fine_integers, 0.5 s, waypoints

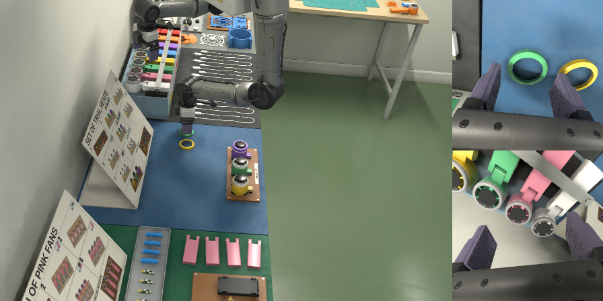R 150 -261 247, 0 -7 -100, -7 99 -7, 94. L 122 -9 39, 0 0 -100, 55 84 0, 67. Base. Camera 1015 1210 1182, -52 -57 -64, -78 62 9
15011,-26102,24710,-1106,31365,-1164,9400,12191,-892,3944,8932,30119,-32,6698,0,0,0

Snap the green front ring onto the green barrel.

15013,-26118,24708,-1105,31365,-1162,9400,12162,-920,1469,8942,30117,-32,6634,2,4,0
